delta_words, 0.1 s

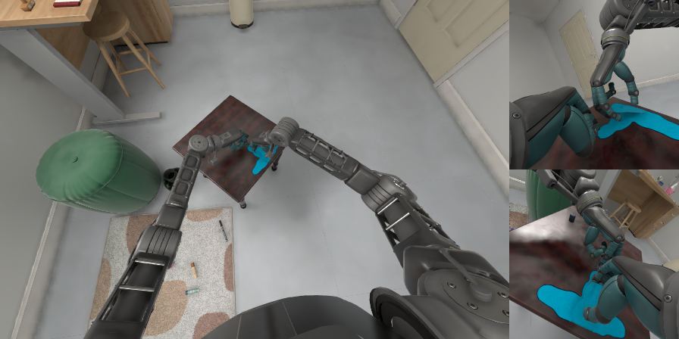R 31 678 346, 11 99 -11, -76 16 63, 39, tips 15 20 124, 24 74 125, 6 74 125, -10 40 66. L -37 681 386, 54 84 10, -63 48 -60, 0, tips 21 -44 81, 17 -48 124, 6 -44 75, -10 -40 67. Base. Head -15 69. Camera 1160, 0 93 36, 100 0 0

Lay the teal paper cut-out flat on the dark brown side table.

R right 2 tipaway 0 close 1t500500500i500500500m500500500r500500500 L right 1t500500500i500500500m500500500r500500500 B500500500
